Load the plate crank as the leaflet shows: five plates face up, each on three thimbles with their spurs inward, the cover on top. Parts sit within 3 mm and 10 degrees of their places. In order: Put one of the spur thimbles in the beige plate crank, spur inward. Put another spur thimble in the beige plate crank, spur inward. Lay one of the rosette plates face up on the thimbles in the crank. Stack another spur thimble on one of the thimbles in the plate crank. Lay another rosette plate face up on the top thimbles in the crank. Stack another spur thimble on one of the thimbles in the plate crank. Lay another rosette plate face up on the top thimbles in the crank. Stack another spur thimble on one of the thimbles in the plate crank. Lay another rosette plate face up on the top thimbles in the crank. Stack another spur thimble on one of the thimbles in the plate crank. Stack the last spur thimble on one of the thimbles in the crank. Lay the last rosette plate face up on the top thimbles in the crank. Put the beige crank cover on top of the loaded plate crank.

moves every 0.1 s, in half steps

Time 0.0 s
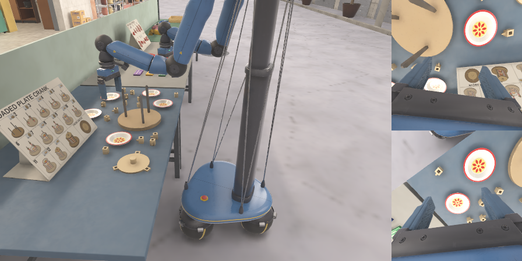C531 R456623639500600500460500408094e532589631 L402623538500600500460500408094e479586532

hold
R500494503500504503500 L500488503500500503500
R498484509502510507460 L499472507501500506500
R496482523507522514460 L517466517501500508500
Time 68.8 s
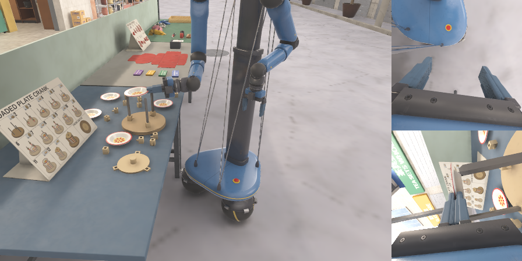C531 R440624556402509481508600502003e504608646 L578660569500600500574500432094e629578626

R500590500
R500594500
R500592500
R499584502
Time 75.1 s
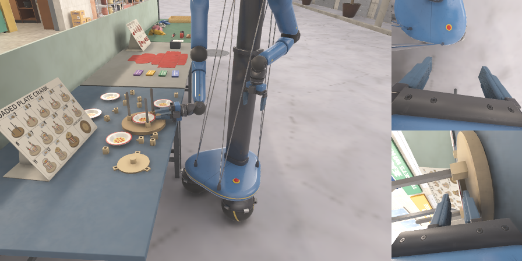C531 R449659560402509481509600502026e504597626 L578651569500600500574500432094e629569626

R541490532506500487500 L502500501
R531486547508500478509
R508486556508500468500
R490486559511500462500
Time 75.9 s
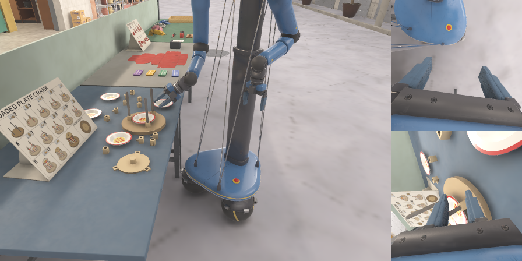C531 R445654585423562484560579515035e508597668 L578651569500600500574500432094e629569626

R442492564500498459500
R438496555499498463500
R435498550497498466500
R429498548494498466500
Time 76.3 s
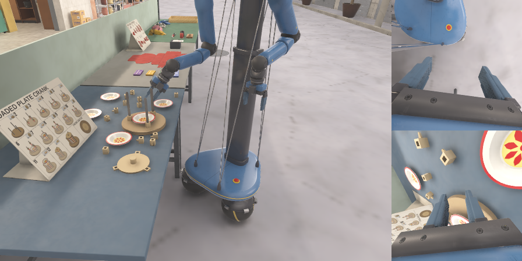C531 R431654598443580482579559514035e520596666 L578651569500600500574500432094e629569626

R426500548494498466500
R423500555493496465500
R419500563489494463500
R416500570485490459500
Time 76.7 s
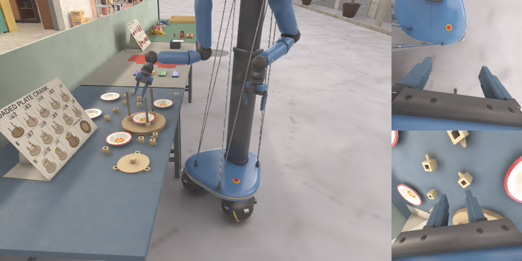C531 R414654610468591473592536514035e512599651 L578651569500600500574500432094e629569626

R418500577480488458500
R423496584476484460500
R430496587472480461500
R442494582473482467500
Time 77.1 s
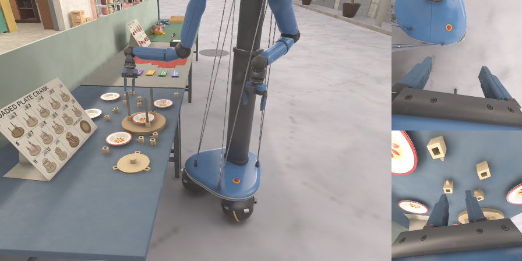C531 R397653628501588453597511522035e481596649 L578651569500600500574500432094e629569626

R454492571475486474500
R463494557479488478500
R473496542484490484500
R484496528491494490500
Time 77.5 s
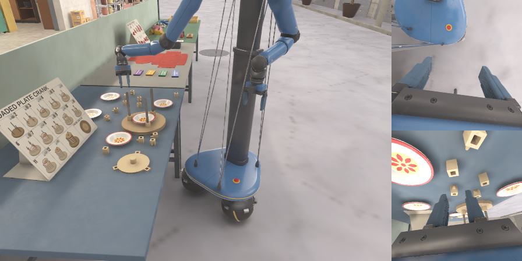C531 R390652640518578441596501530035e457585658 L578651569500600500574500432094e629569626

R493498515497498495500
hold
R501502498500500500500
hold
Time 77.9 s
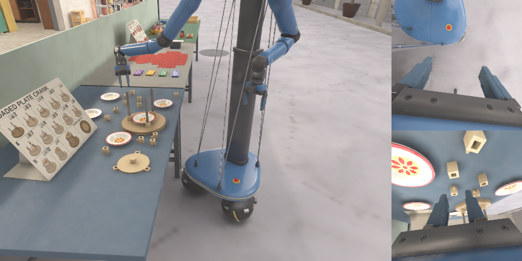C531 R390652641519578440595500530035e453583660 L578651569500600500574500432094e629569626

R500500500
L500502500
R500512500e500512500 L500512500e501512498
R500528500e500528500 L500526500e501528498
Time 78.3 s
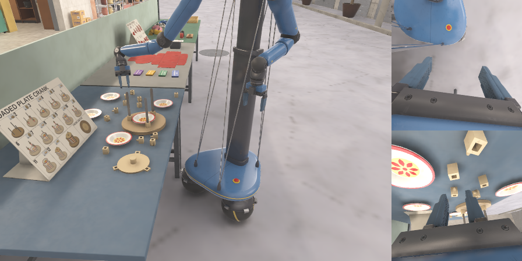C531 R390654641519578440595500530035e453583660 L578653569500600500574500432094e629570626

R500538500e500540500 L500536500e500540500
R500536500e500540500 L500536500e500538500
R500524500e500528500 L500526500e500528500
R500510500
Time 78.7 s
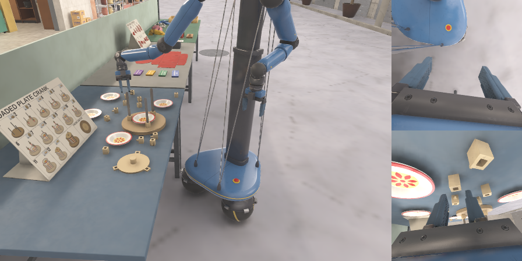C531 R389661641519578440595500530035e453591660 L578659569500600500574500432094e629578626

hold
hold
hold
hold
R500514500
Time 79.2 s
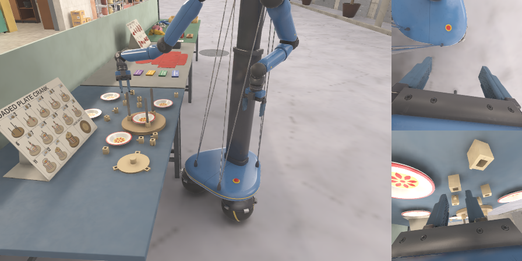C531 R389661641519578440595500530035e453591660 L578659569500600500574500432094e629578626

R502528501
R499530502
R499528502
R500520500
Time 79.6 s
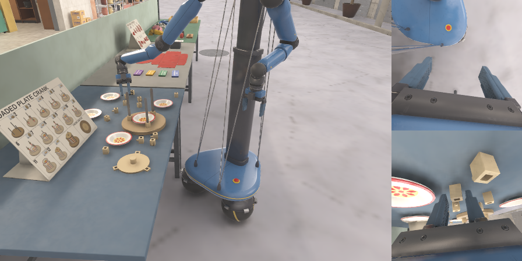C531 R389666641519577440595500530035e449589661 L578659569500600500574500432094e629578626

R502512501
hold
R500500500
R500500500502500501481
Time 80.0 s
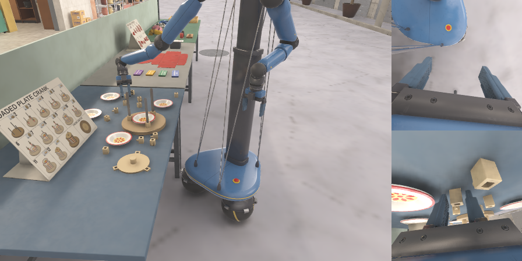C531 R390668641519578440595500530035e449588661 L578659569500600500574500432094e629578626

hold
hold
hold
hold
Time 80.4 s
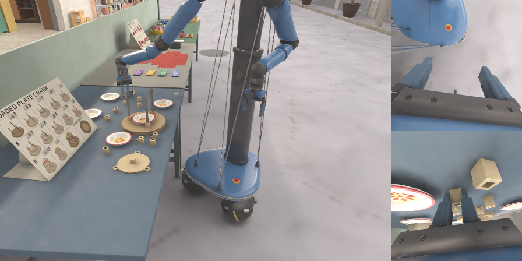C531 R389668641519578440595500530022e449588661 L578659569500600500574500432094e629578626

hold
hold
R500500500498500499493
R500500500498500499504
hold
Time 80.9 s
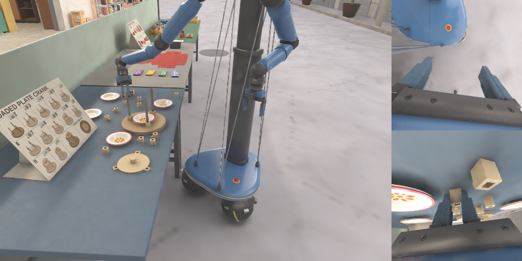C531 R390668641519578440595500530022e448588661 L578659569500600500574500432094e629578626

hold
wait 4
R500482500
R500458497502502501500
R505434488502504501500
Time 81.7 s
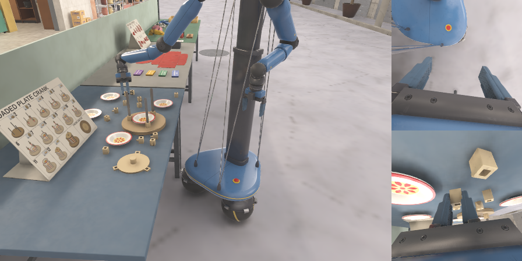C531 R389664641518578440596500529022e452591660 L578659569500600500574500432094e629578626

R514416477501506498500
R526414459503514497500
R537420440504522495500
R545424423505526497500
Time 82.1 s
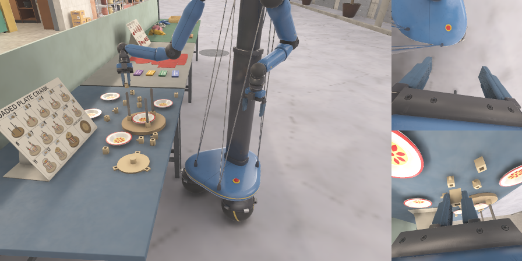C531 R394647633513580441598498519022e466599655 L578659569500600500574500432094e629578626

R553426414505528497500
R558428411504530498500
R563428409503530500500
R564430410502530501500
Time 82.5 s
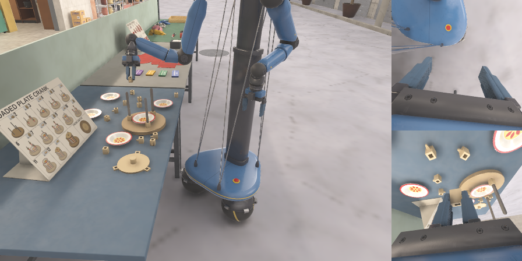C531 R408629612498583444600498494022e483605648 L578659569500600500574500432094e629578626

R564434410500530503500
R567436410499530504500
R571440408499530504500
R574448408496530505500
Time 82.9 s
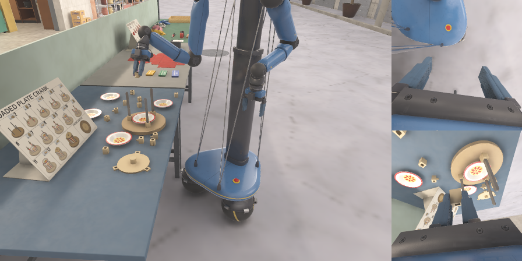C531 R423616592482583447596502471022e497608646 L578659569500600500574500432094e629578626

R576460405493532505500
R577478408490534502500
R573500415487532503500
R559520435489524501500
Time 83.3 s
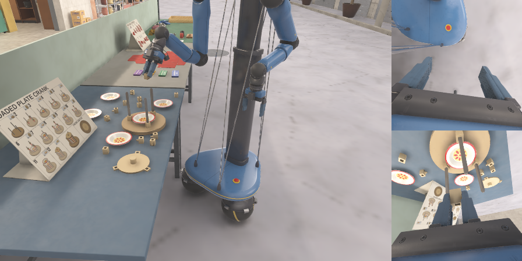C531 R439613573467579448586501448022e506608650 L578659569500600500574500432094e629578626

R535534461493514499500
R514530483
R504516495
R500506500500500500500
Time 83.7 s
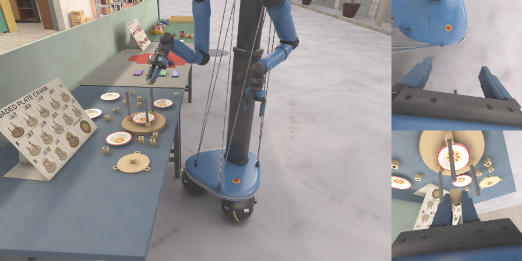C531 R442618570466578448583500445022e509608654 L578659569500600500574500432094e629578626

hold
hold
R502514501499500502500
R502528501
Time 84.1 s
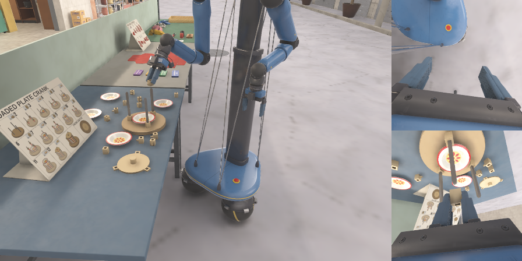C531 R442620570465578448583500445022e510608655 L578659569500600500574500432094e629578626

R502530501
R500526500
R500530500
R500538500
